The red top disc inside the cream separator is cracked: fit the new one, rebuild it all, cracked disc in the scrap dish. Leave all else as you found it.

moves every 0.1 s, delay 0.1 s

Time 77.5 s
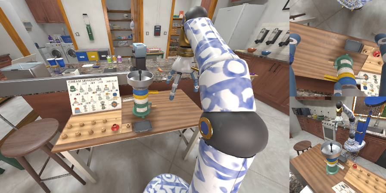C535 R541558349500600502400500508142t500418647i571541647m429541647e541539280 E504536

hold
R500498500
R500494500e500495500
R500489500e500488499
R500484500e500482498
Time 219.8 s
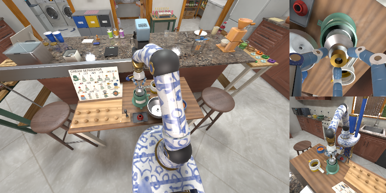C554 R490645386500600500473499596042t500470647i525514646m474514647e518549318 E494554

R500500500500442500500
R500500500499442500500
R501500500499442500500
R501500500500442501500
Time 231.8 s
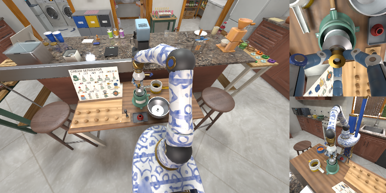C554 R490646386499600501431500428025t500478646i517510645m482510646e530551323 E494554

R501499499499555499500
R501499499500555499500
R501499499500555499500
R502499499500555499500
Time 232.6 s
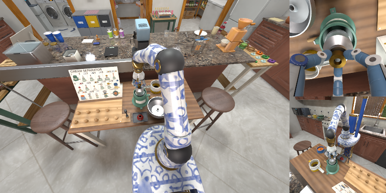C554 R490646387500600500433500574025t500479645i517511646m482511646e519549319 E494554

R501499498500555499500
R501500498500555499500
R501500498500555500500
R501499498500555500500
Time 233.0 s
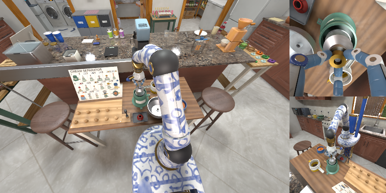C554 R490646387500600501508499600025t500479645i518510646m483511646e515549317 E494554

R500499498499555499500
R500499498499555499500m514488491
R500499498500555499500
R500499498501555499500
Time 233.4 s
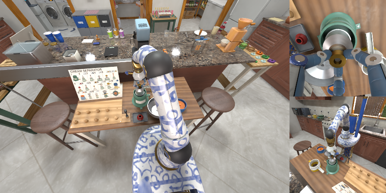C554 R490646387500600500578500562025t500479645i519510646m484511645e509550316 E494554

R500499498500555499500
R500499499500555500500
R500499499500555499500t500514494i482491490
R499499499500555499500
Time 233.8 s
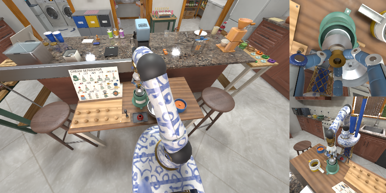C554 R490646387499600500599501485025t500478645i518509646m483510645e504551314 E494554

R499499499501555499500
R500499499501555499500
R500499499500555499500
R500499500500543500500
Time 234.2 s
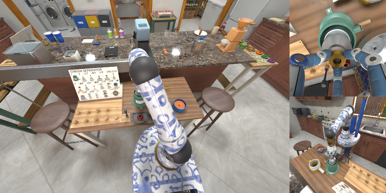C554 R490646386500600500556500417025t500478646i518510645m483510645e498553312 E494554

R500499500500521500500
hold
Rt500509496i489493494m509492495
hold
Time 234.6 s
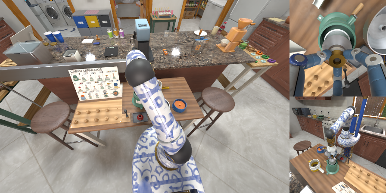C554 R490646386500600500531500405026t500478646i518510646m482510646e497553312 E494554

Rt500505498i494496497m505496498
R500498500t500501500i499500500m501500500
R500498500500499500500t500499500i501501500m500501500
R500498500500496500500t500499500i501501500m499501500
R501499500500482500500t500498499i501501499m499501499
R501500500500461500500t500498499i502501499m498501499
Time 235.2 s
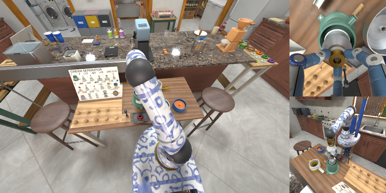C554 R490646387500600500533500406029t500476646i520511646m481511646e497553312 E494554

R500500499500447500500t500496500i503501500m497501500
R500499499500442501500t500497500m497501500
R500499500499442501500t500498501i503502501m496502501
R500500500499442500500t500499501i503502501
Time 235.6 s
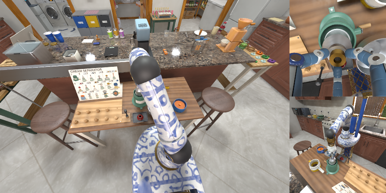C554 R490646386500600500591500459036t500472646i522512646m478512646e504551314 E494554

R500500500500442501500t500499501m497502501
R500500500500442501500
R501500500499442501500t500499500i501501500
R500500500499442501500i501501500
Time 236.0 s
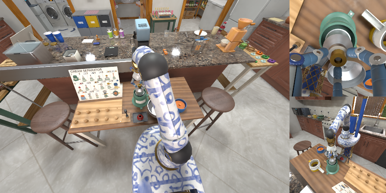C554 R490646387500600500591500542041t500471647i524514646m475514647e509550316 E494554

R500499500500441501500
R500499500500441501500
R500500500500442500500
R500500500500442500500
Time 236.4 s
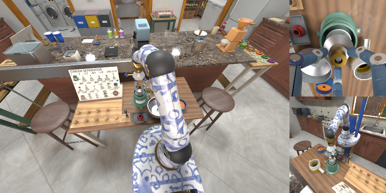C554 R490646387500600500526500597042t500471646i525515646m475514647e515549317 E494554

R500500499499442501500
R501500500499442501500
R500500500500442501500
R500499500500442501500
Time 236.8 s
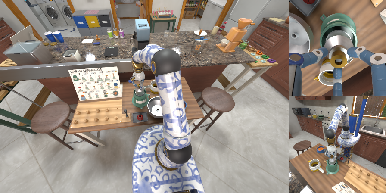C554 R490646386500600500443500582042t500471646i525515647m475514647e520549319 E494554

R500499500500442500500
R500500500500442500500
R500500499500442500500
R500500499499442501500
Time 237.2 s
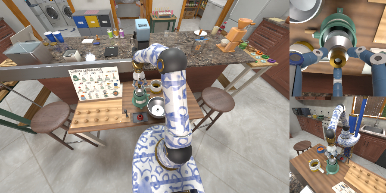C554 R490646387500600500402500520042t500471646i525515647m475514647e524550321 E494554

R500500500499442501500
R500500501500442501500
R500499500501442501500
R500499499500442500500
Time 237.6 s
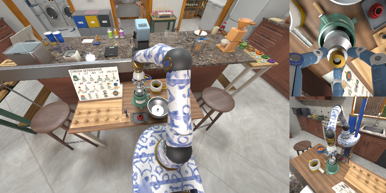C554 R490646387500600500428500430042t500471646i525515647m475514647e531552324 E494554

R501500500500442500500
R500500500500442501500
R500500500500442501500
R500501500500442501500
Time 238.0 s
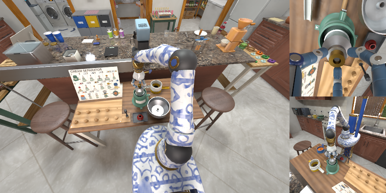C554 R490646386500600500496500400042t500471646i525515647m475514647e535554326 E494554

R501501500500455501500
R500500500500477500500
hold
hold
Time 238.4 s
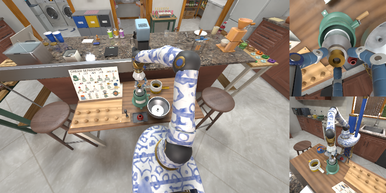C554 R490646386500600500556500417042t500471646i525515647m475514647e539556329 E494554

hold
Rt500505500i495497500m505497500
Rt500511500i491494500m510494500
Rt500512500i490494500m511494500
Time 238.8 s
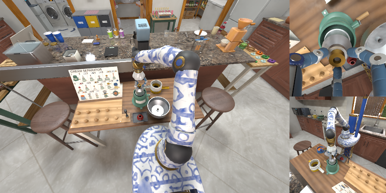C554 R490646386500600500556500417034t500475647i522513647m478512647e539556329 E494554

Rt500502500i497498499m503498499
Rt500505496i493496495m507496495
Rt500512493i485491491m514492491
Rt500516492i482489489m518490489
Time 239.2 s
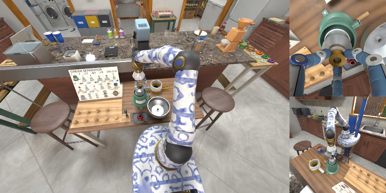C554 R490646386500600500556500417027t500477646i518511646m482510646e539556329 E494554

Ri483490491
R501499500500512500500t500514494m516491491
R501499500500533500500i484490491
R501499499500549500500
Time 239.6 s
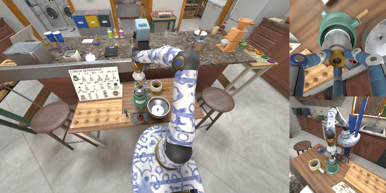C554 R490646386500600500536500407026t500477646i518510645m483510645e538555328 E494554

R501499499500554499500
R501499500500554499500
R501499500500554499500
R501499499500554499500m515489491
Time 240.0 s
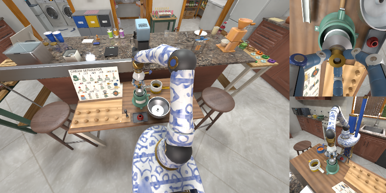C554 R490646387500600500458500409026t500478646i518510645m483510645e533553325 E494554

R501499499500554499500
R502500499500554499500
R502500499500554500500
R502499499500554500500
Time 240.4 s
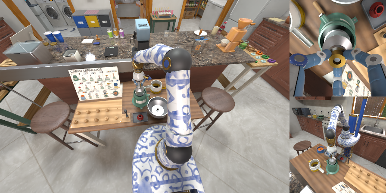C554 R490647387500600501406500466026t500478646i518510645m482510645e527551323 E494554

R502499498499555499500
R501500498499555499500
R501500498500554499500
R501500498500554499500
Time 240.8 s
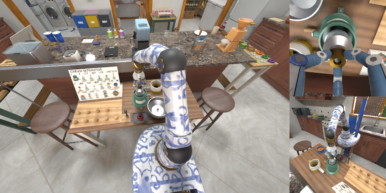C554 R490646387500600500411500545026t500479645i518511645m482511645e522550320 E494554

R501500498500554500500m516487490
R501500498500554500500
R501500498500554499500
R501500498499554499500
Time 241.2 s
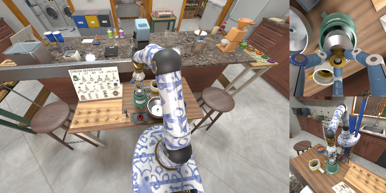C554 R490647387500600501470499595026t500479645i518511645m482511645e517549318 E494554

R501500498500554500500
R501500498500554500500
R500500498500554499500
R500500498500554499500
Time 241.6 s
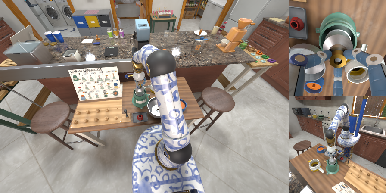C554 R490647387500600500548500588026t500479645i518510645m483511645e512550317 E494554

R500500498500554499500
R500500498500549500500
R500500498500539500500m514487491
R500500498500532499500
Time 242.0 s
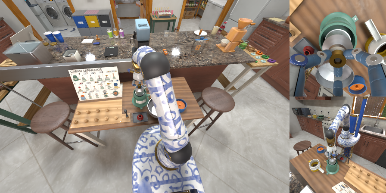C554 R490647387499600500593500536026t500478646i519510645m483510645e508550315 E494554

R500500499500530499500
R500500499500529500500
R500500499500529500500
R500500499500529499500
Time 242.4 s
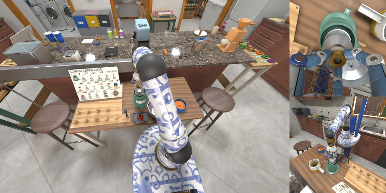C554 R490647387499600500600501493026t500478646i519509645m483510645e505551314 E494554

R499500499500529499500
R499500499500529500500
R500500499500529500500
R500500499500529499500i482492492m513487492
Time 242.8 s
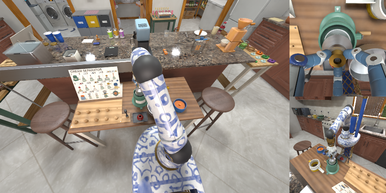C554 R490647386500600500587501451025t500478646i520508645m484510645e502551313 E494554

R500500500500529499500
R500500500500525500500t500514493i481495491m511487492
R500500500500517500500
R500500500500512500500
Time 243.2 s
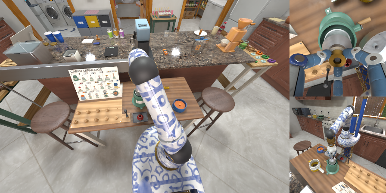C554 R490647386500600500565500424025t500478645i519508645m484510645e500552313 E494554

R500500500500510500500
R500500500500499500500
Ri480496491m511486492
hold
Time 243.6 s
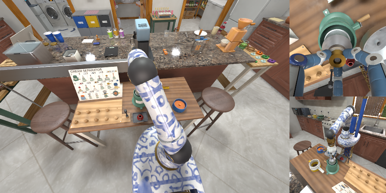C554 R490647386500600500563500422025t500478645i519509645m483510645e499552313 E494554

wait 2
R500499500t500512495i484495493m510488494
R500498500t500505498i493498498m504495498
Rt500499500i501500500m499500500
R500496500t500499500i501500500
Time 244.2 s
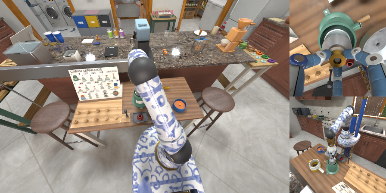C554 R490647386500600500563500422027t500477646i520509646m482510646e499552313 E494554

R500490500t500498500i501501500m499501500
R501483500500497500500t500498500i501501500m499501500
R504477503500483500500t500496500i504503500m496503500
R508475507500466500500t500489500i509506500m489506500
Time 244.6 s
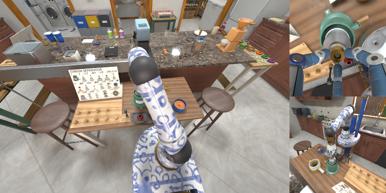C554 R490641387500600500567500426031t500475646i521510646m481511646e500551312 E494554

R512480511499456500500t500484501i514509501m485509501
R516487515499452500500t500481501i516511501m482510501
R519493517499450501500t500481501i517511501m482511501
R522497518499449501500t500481500i517511500m482510500
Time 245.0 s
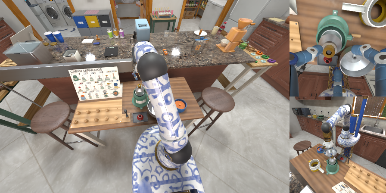C554 R496634392500600500598500482067t500457647i536520647m465520647e507550314 E494554

R523501519500449501500t500481500i517510500m483510500
R522504520500450501500t500481500i517510500m483510500
R523506520500450501500t500481500i517510500m483510500
R523509521500450501500t500482499i516510499m483509499
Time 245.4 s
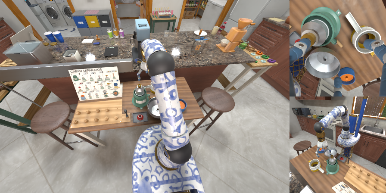C554 R507635401500600499579500562121t500430647i559534648m441534647e516554323 E494554

R523512521500450501500t500490500i512507499m488507499
R523514520500450501500t500494499
R523517520501450501500t500498500
R523520520501449501500
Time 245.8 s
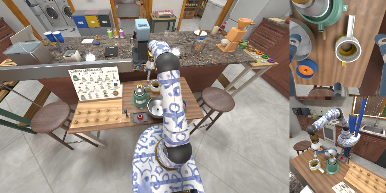C554 R516641410500600499516501599142t500418646i571541646m429541646e524561332 E494554

R522524519500449500500
R521528518500450500500
R520534517501450501500
R519538516501451501500
